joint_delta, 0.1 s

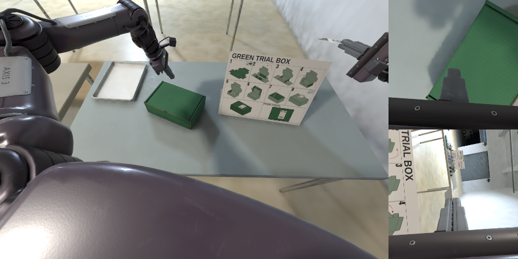R joints 108 73 -115 97 1 11 8, 687 -274 1189, 83 54 -14, 17 0 99, 0. L joints 99 50 -109 70 -61 22 44, 625 309 965, 21 -31 -93, -94 -34 -9, 0. Torso joints 746. Base. Camera 118 22 1440, 47 16 -87, 32 -95 0

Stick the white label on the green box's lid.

R500500500499501501500500 L500499500500500500501500 B483551472
